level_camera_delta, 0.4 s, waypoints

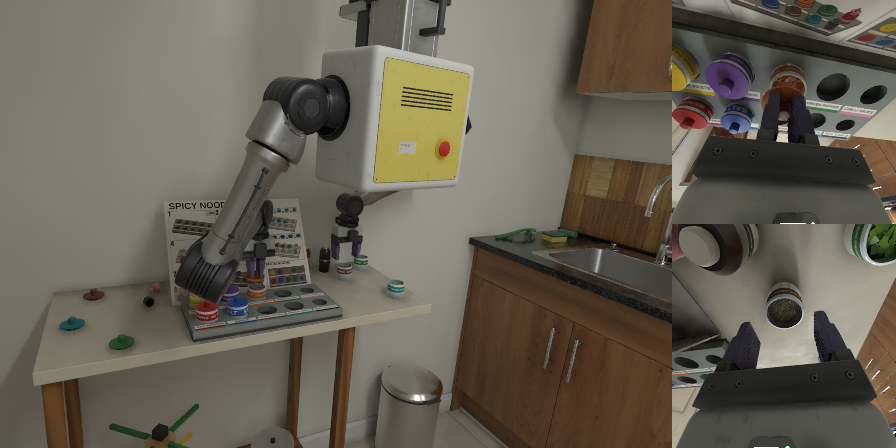R 66 449 1388, 0 100 0, 88 0 47, 68. L -194 436 1129, 0 100 0, 88 0 47, 14. Base. Camera 537, 2 24 97, 100 -8 0

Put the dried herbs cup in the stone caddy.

R501513502500500500500 L506511501500500500494 B500500500
